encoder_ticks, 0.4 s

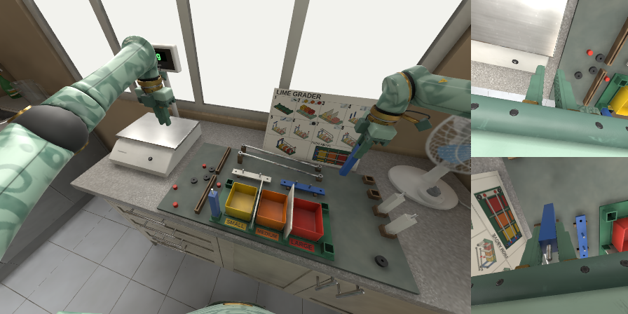R joints 111 52 -113 78 -109 100 -82, 530 -383 184, 0 0 -100, -96 26 0, 19. L joints 91 23 -63 42 117 -131 -131, 625 287 224, 1 0 -100, -26 -97 0, 16. Torso joints 402. Base. Camera 128 3 533, 72 3 -70, 4 -100 0
3310,2638,763,2938,810,3180,1120,19,3087,2308,1326,2528,3374,557,553,16,402,0,0,2048

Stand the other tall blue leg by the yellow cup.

3290,2542,814,3047,806,3175,1329,0,3086,2310,1326,2530,3374,557,554,16,402,0,0,2048
